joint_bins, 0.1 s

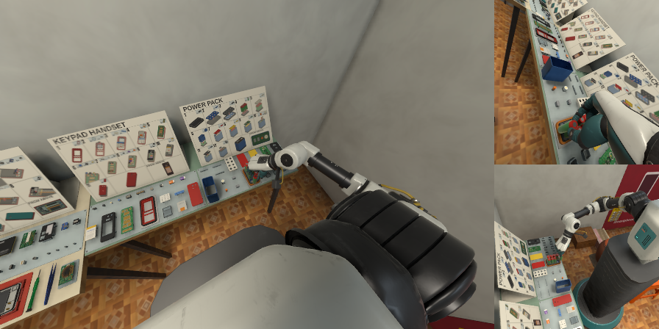R joints -13 50 109 -115 51 147, 363 -249 897, 10 -1 -100, 76 64 7, 6, tips 16 32 124, 16 61 125, 7 45 63, -10 42 56, -22 42 51. Torso joints 414. Base. Head -29 54. Camera 57 -40 1506, 50 -28 -82, -48 -88 0

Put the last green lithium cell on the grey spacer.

126 127 128 127 121 124 0 128 128 128 128 128 128 128 128 128 128 128 128 128 128 128 128 128 128 128 128 128
